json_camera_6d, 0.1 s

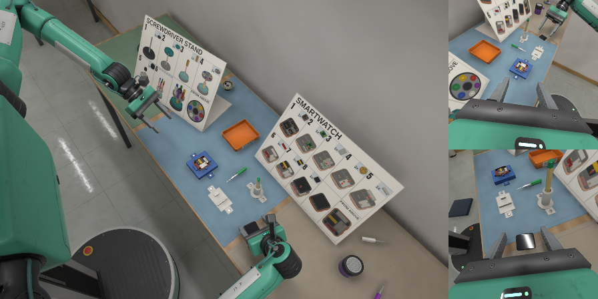R 93 243 992, -32 -23 92, 91 -36 22, 74. L -210 -92 1049, 65 68 34, -52 73 -45, 60. Base. Camera 1021, 1 -52 -85
{"right": {"position": [0.093, 0.243, 0.992], "rotation": [-0.283, -0.904, -0.321, 0.906, -0.362, 0.220], "gripper": 0.074}, "left": {"position": [-0.210, -0.092, 1.049], "rotation": [0.551, -0.118, -0.826, -0.521, 0.725, -0.450], "gripper": 0.060}, "base": [0.000, 0.000, 0.000]}

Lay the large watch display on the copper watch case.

{"right": {"position": [0.093, 0.242, 0.991], "rotation": [-0.282, -0.904, -0.320, 0.906, -0.361, 0.220], "gripper": 0.074}, "left": {"position": [-0.210, -0.092, 1.049], "rotation": [0.551, -0.118, -0.826, -0.520, 0.725, -0.450], "gripper": 0.060}, "base": [0.000, 0.000, 0.000]}
